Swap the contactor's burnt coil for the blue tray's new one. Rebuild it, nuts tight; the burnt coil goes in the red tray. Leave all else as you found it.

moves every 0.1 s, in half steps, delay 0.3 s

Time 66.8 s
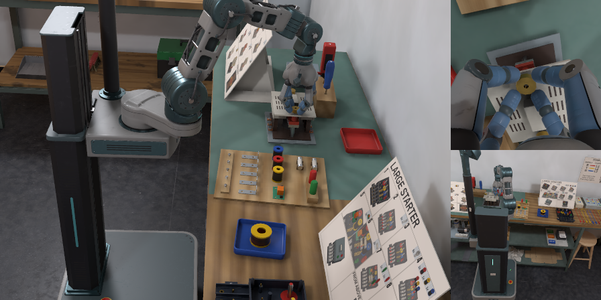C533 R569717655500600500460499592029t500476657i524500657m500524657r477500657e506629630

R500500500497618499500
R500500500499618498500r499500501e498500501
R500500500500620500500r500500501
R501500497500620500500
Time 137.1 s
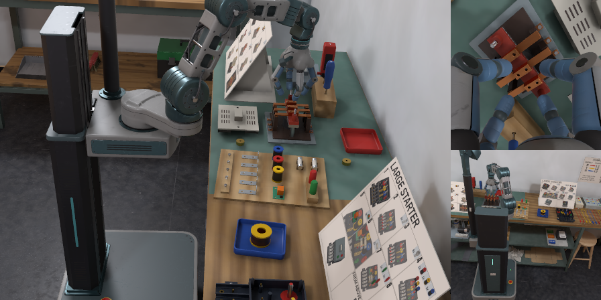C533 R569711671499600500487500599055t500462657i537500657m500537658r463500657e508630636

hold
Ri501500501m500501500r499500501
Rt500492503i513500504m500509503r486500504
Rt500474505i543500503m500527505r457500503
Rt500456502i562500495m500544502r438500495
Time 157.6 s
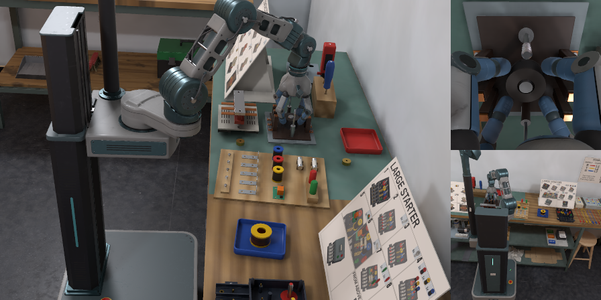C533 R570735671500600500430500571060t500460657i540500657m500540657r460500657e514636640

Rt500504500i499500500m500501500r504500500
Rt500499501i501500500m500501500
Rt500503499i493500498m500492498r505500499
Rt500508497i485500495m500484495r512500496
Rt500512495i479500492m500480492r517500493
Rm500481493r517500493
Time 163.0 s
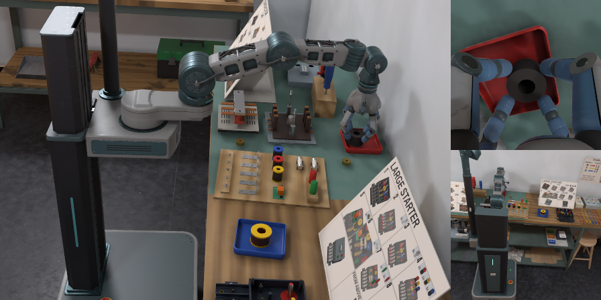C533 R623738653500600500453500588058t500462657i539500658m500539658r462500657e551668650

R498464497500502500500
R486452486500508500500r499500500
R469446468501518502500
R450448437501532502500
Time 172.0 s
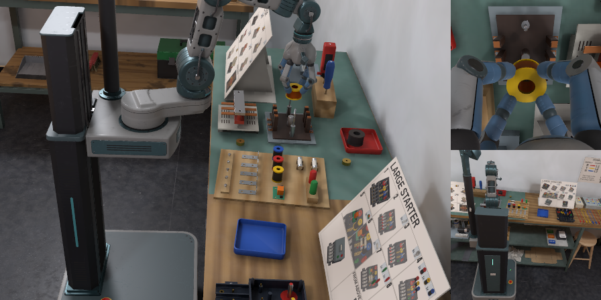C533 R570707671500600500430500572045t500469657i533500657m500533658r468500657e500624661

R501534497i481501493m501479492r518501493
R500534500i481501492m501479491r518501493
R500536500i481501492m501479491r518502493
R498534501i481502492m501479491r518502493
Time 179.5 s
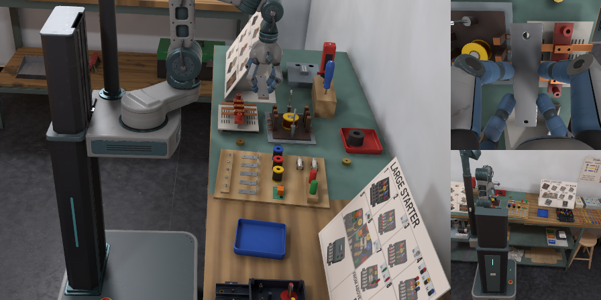C533 R547708673499600500429499571047t500467656i533500657m500533657r467500656e478623673

R532536498
R507524500
hold
hold
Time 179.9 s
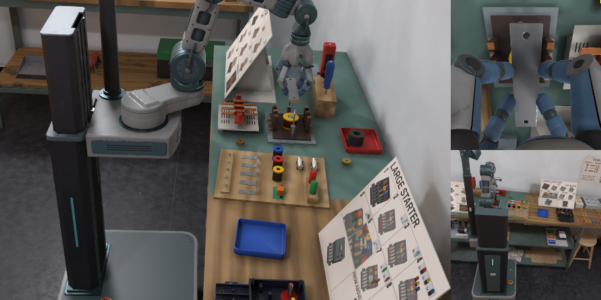C533 R569710671498600500430499571047t500467656i533500657m500533657r467500656e500625670

hold
hold
R501506497
R501514497
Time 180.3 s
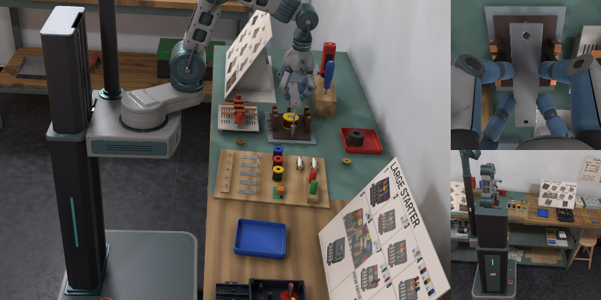C533 R570713671500600500430500571047t500468656i533500657m500533657r467500656e501626670

R500518500
R500516500
hold
hold
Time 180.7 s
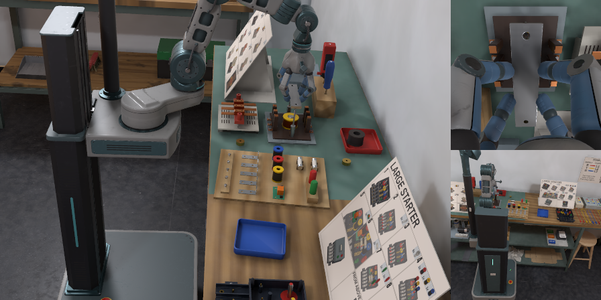C533 R570715671500600500430500571047t500468656i533500657m500533657r467500656e502626670

hold
R500510500
R498522501
R500530500
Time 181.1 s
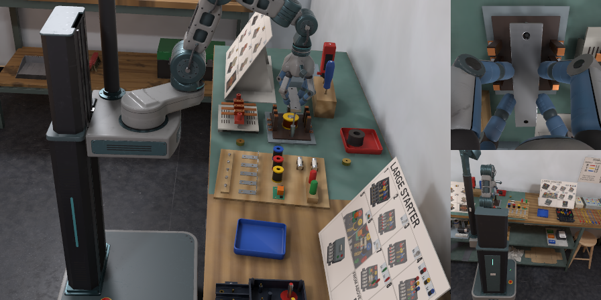C533 R570717671500600500430500571047t500468656i533500657m500533657r467500656e502626670

R500530500
R499530498
R500530500
R500528500
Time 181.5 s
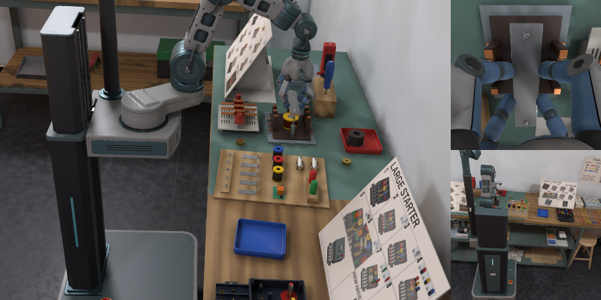C533 R570721671500600500430500571047t500468656i533500657m500533657r467500656e504627670

R500526500
R500522500
R500516500
hold
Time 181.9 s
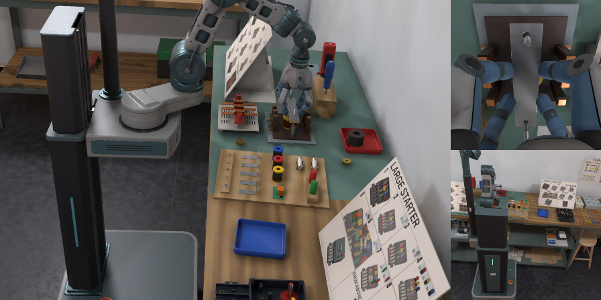C533 R570728671500600500430500571047t500468656i533500657m500533657r467500656e507628670

hold
R499502498t500513495i478500490m501478490r521500491
Rt500504499i492500498m500492498r507500498
Rt500499500i501500500m500501500r499500500
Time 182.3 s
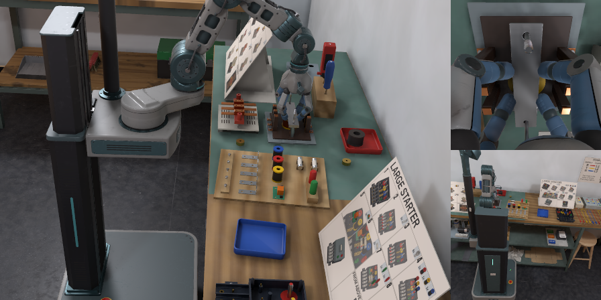C533 R570732671500600500430500571047t500467656i533500657m500533657r467500656e509629670

R500502500500500500500t500497500i503500500m500503500r497500500
Rt500496500i504500500m500504500r496500500
hold
Ri502500500
Rt500499500m500502500
R500496500t500498500i501500500r499500500
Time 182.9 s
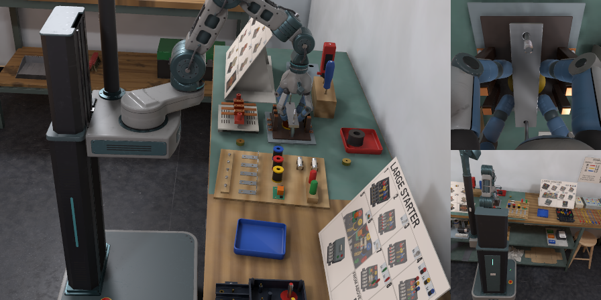C533 R570732671500600500430500571054t500464657i537500657m500537657r464500657e509629670

R500482500i501500500r498500500
R499462498i501500500m500501500
R497438499i501500500e472490505
R497420499e465490505
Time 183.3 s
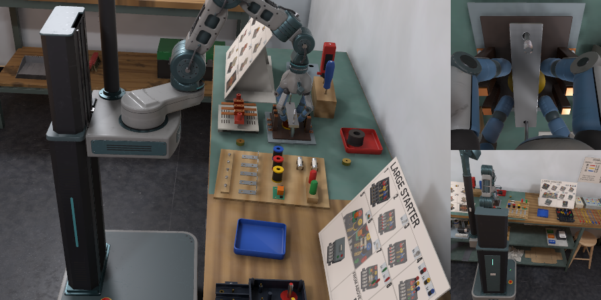C533 R570732671500600500430500571059t500461657i539500657m500539657r461500657e509629670

R489412502500506500500e459488504
R472418502500516500500
R431450505501532502500
R390486509501546502500
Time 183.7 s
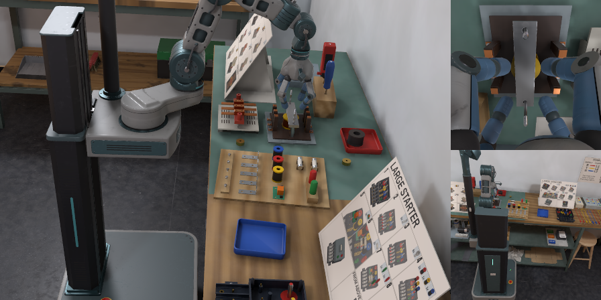C533 R569718671500600500430500572061t500460657i540500657m500540657r460500657e503627671

R370514511499554503500
R370530511499556503500
R381536510499552503500
R397532509499542503500
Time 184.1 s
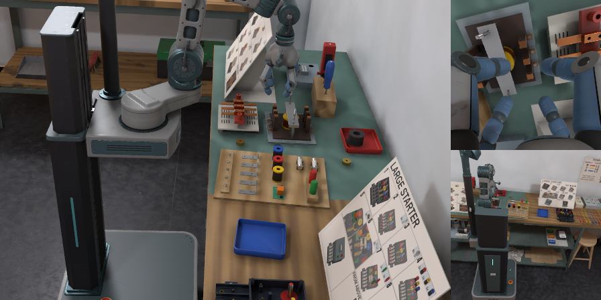C533 R553710672501600501451500587061t500460657i540500657m500540657r460500657e487623672

R424524505499528503500e435506522
R449516503499516503500e460502522
R475508502498508501500
hold
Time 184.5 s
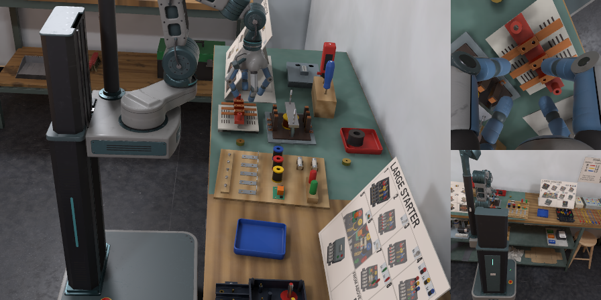C533 R530716675501600501483499598061t500460657i540500657m500540657r460500657e464624677

hold
R500500500
hold
Rt500497501i505500502m500503501r495500502
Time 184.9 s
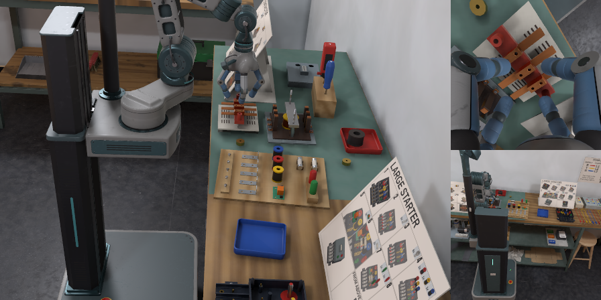C533 R525718675501600500488500599061t500460657i540500657m500540657r460500657e458624680

Rt500484504i522500504m500516504r475500504
Rt500467505i556500498m500535504r444500498
Rt500458501i569500485m500545500r431500485
Rt500464496i559500478m500538496r450500484
Ri527500487r471500485
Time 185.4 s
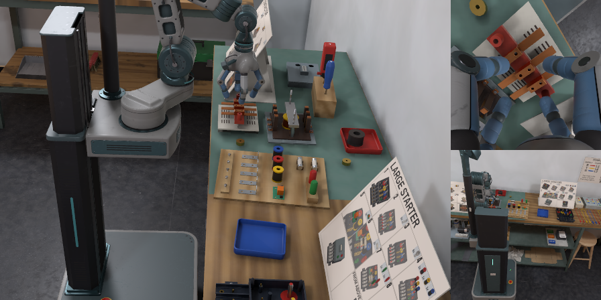C533 R525718675500600500488500599071t500455659i547500659m500545659r453500659e458624680

Ri512500492r484500488
Ri508500493r489500491
Ri507500494
R500506500
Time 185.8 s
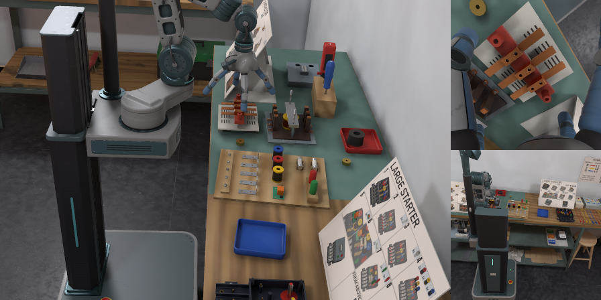C533 R525718675500600500488500599160t500409658i616500645m500590659r387500647e458624680

R502520499e514496507
R502534499e524494510
R502544499500502500500e530494509
R501546497e532496505
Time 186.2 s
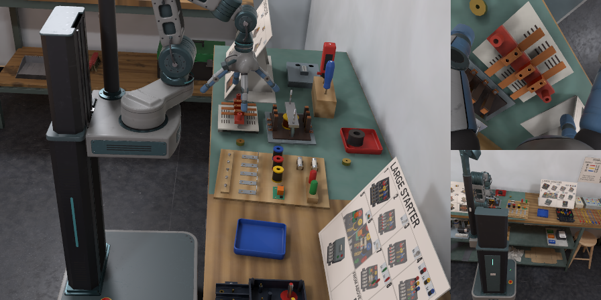C533 R525718675500600500488500599160t500407658i624500638m500593658r376500638e459624680

R499542498500500500500e529498504
R500532500e522500504
R500522500e515500504
R500512500
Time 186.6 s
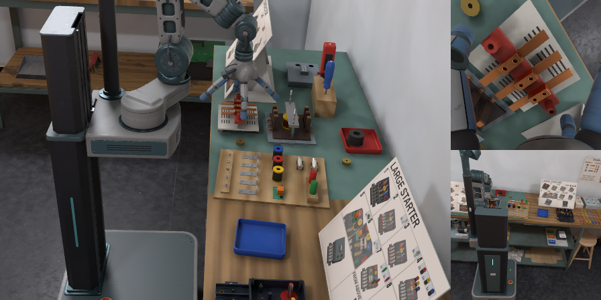C533 R525727675500600500489500599160t500407658i624500638m500593658r376500638e465623681

Rr501500501
hold
R500502500
R500502500r502500502
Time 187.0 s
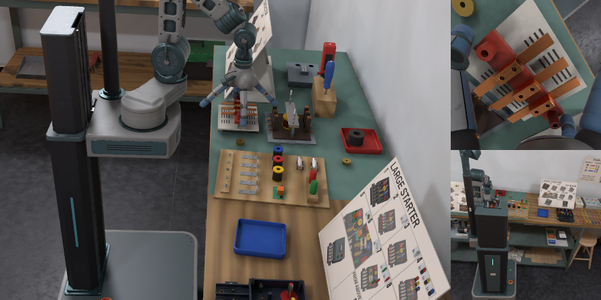C533 R525732675500600500488500599160t500407658i624500638m500593658r375500637e468623682

Rt500506500m500494500r501500501
Rt500512500m500488500
Rt500511500m500488500
Rt500501500m500496500
Rt500504502i498500502m500490504r503500503
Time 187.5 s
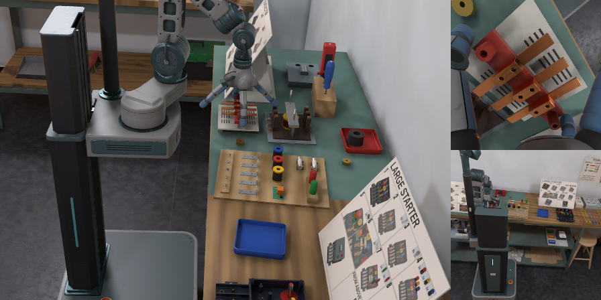C533 R525732675501600500488500599160t500409658i624500638m500592658r375500637e468623682

Rt500512504i493500506m500480506r506500506
Rt500518504m500472506
R500494500i493500506r506500506
R502482499t500517503i493500505m500472504r508500507
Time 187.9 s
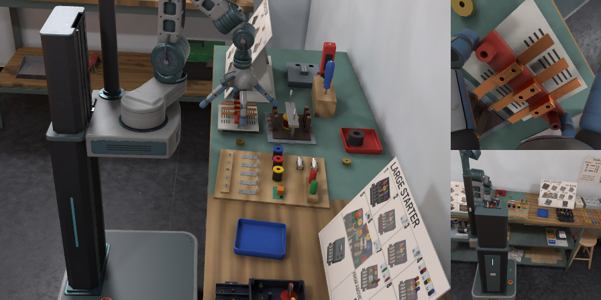C533 R525732675501600500488500599154t500414658i623500639m500587658r375500637e468623682

R507464500i493500505
R518446498i493500505r508500506
R545434496t500517503i493500505r508500506
R573428494i493500505r507500505
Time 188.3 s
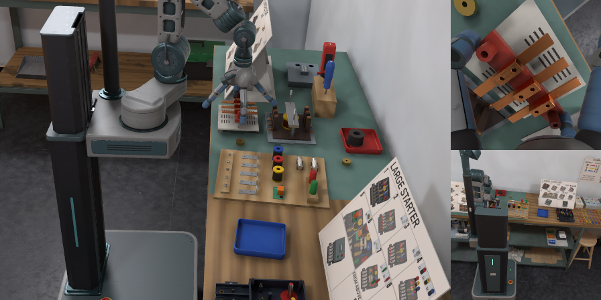C533 R525730675500600500488500599152t500415658i614500646m500586658r381500643e467623682

R598432492i494500503r507500504
R610442491i498500501r504500502
R614452491i499500500r504500502e595512484
R614462491i496500502r506500503e596518486
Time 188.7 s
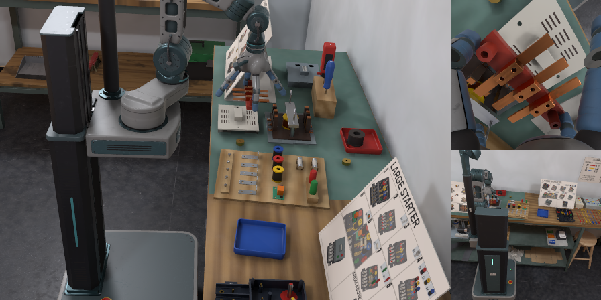C533 R537716674500600500488500599151t500415658i606500652m500586658r390500650e469623681

R603482491r507500504
R587504492
R554522495i497500501r505500502
R523528499
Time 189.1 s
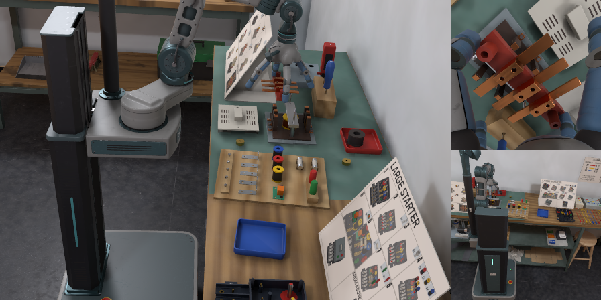C533 R560707672499600500488500599151t500415658i603500654m500586658r396500653e488625678

R504518499i497500501
R499506498
hold
hold
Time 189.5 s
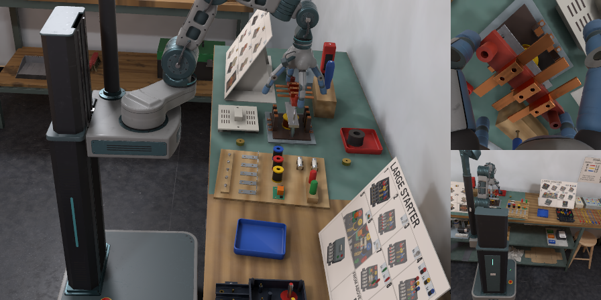C533 R570712671499600500488500599151t500415658i599500655m500586658r402500656e500628676

hold
R500504500500502500500
R502512499
R502516499
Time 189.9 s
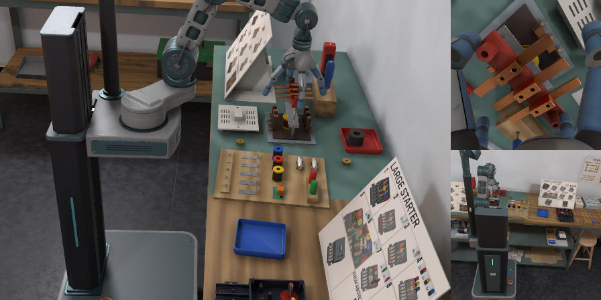C533 R570712671500600500488500599151t500415658i598500656m500586658r403500656e500628676

R499514498
hold
hold
R500498500
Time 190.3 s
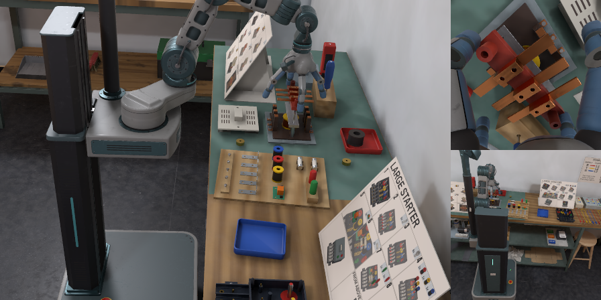C533 R570715671500600500489500599151t500415658i598500656m500586658r403500656e501629675

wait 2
R500510500
R500524500
R500532500
R500532500
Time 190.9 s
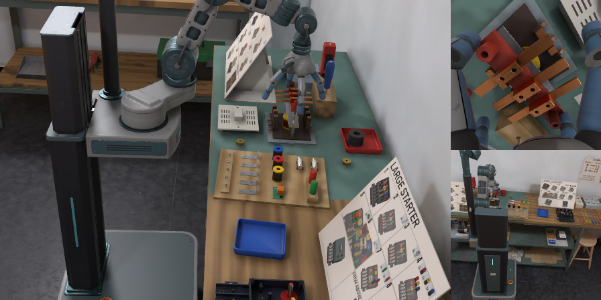C533 R570716671500600500489500599151t500415658i598500656m500586658r403500656e501629675

R500532500
R500530500
R499524498
R499516498
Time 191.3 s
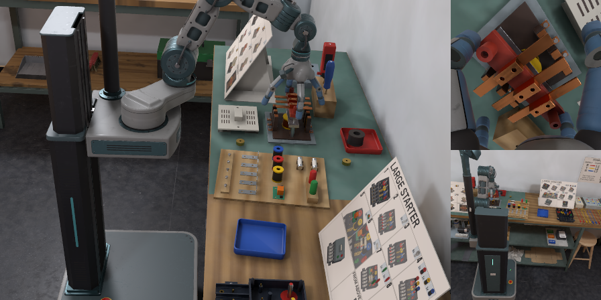C533 R570722671500600500489500599151t500415658i598500656m500586658r403500656e503630675

R500508500
hold
hold
R500500500t500513503m500479504
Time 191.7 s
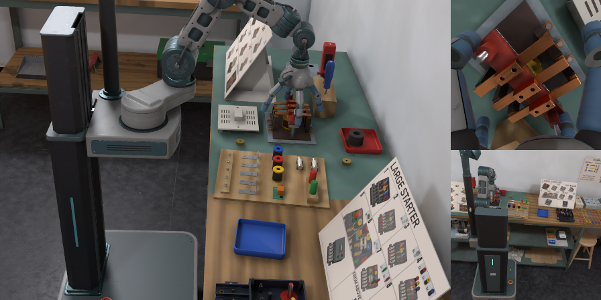C533 R570728671500600500489500599151t500415658i598500656m500586658r403500656e505631675

Rt500504501m500493502
Rt500499500m500501500
Rt500497500m500503500
Rt500495500m500504500
Rt500493500i512500493m500505500r488500494
Rt500495500i515500492m500503500r482500490
Ri519500488m500502500r485500491
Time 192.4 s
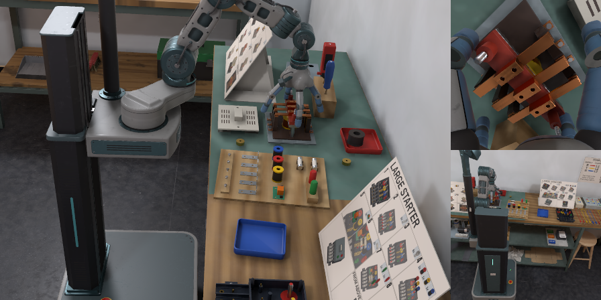C533 R570728671500600500489499599158t500412658i598500656m500589658r403500656e506631675

R499498498i515500489r486500490
R499492498i511500491r489500491
R499484498i507500494
R500468500r495500496
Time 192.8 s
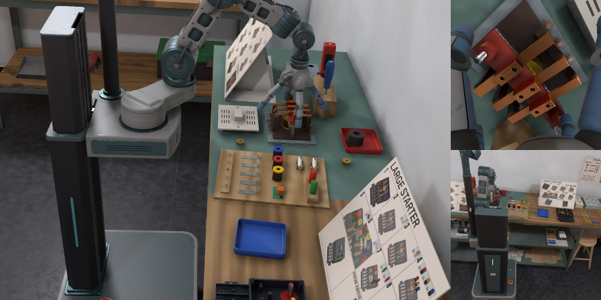C533 R570728671500600500489500599160t500406658i614500646m500593658r387500647e506631675

R500454500
R500440500
R500438500i501500499
R500448500
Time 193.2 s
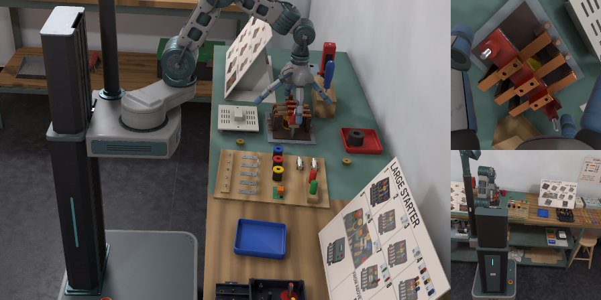C533 R570723671500600500489500599160t500406658i623500639m500594658r377500639e504630675

R500464500
R502482499
R500494500
hold
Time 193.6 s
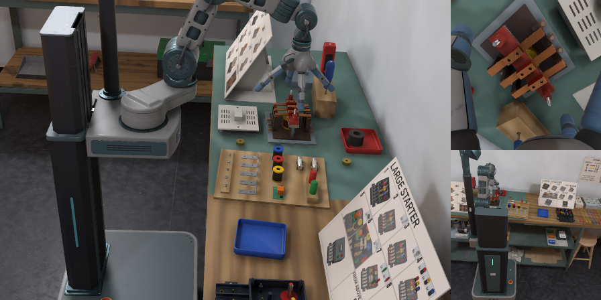C533 R570712671500600500489500599160t500406658i624500638m500594658r376500638e500628675

R500500500
hold
Ri499500502r501500501
Ri492500507r508500507
Ri481500514r519500514
Ri474500517r526500517
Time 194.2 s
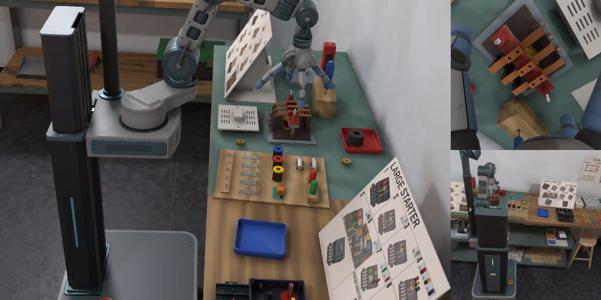C533 R570710671500600500489500599160t500406658i624500638m500594658r376500638e500628675

Ri477500513r523500513
hold
hold
hold
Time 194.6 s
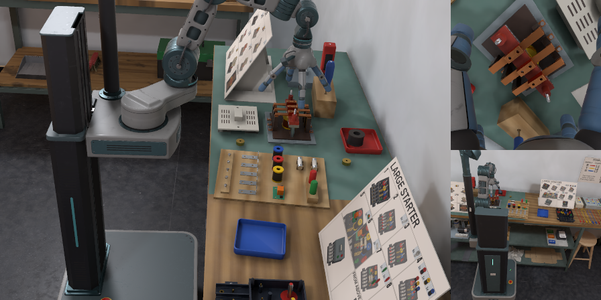C533 R570710671500600500489500599160t500406658i608500650m500594658r392500651e500628675

Rr501500500
R491500501500498500500t500512500i488500500m500488500r512500500
R475500502500494500500r512500500
R455500504500488500500t500510499i489500499m500490499r511500499
R440498504500482500500t500510499i489500499m500491499r510500499
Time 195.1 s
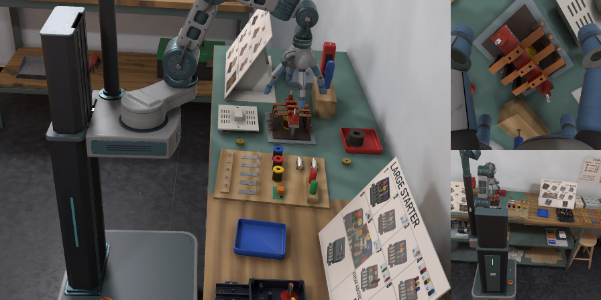C533 R570710671500600500489500599160t500406658i594500657m500594658r406500658e500628675

R431498505500476500500t500511500i488500500m500490500r511500500e436488519
R430500506500474500500t500511500i488500500m500489500r512500500
R428500508500472500500t500512500i487500500m500489500r512500500
R430500504498472501500t500511500i488500500m500489500r511500500
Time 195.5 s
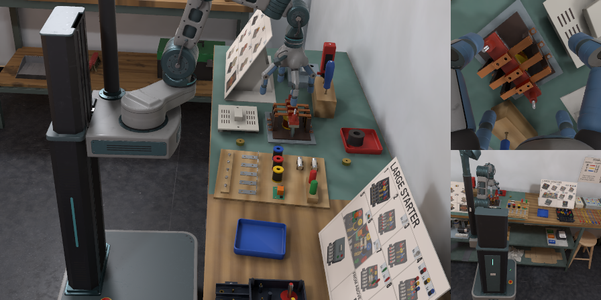C533 R562710671500600500481500598139t500421658i579500657m500580658r421500658e492626676

R430504504498472501500t500511500i488500500m500489500r512500500
R431508508499470503500t500511500i488500500m500489500r512500500
R432516507499470503500t500512500i488500500m500489500r512500500
R436524505500472500500t500512500i488500500m500489500r512500500
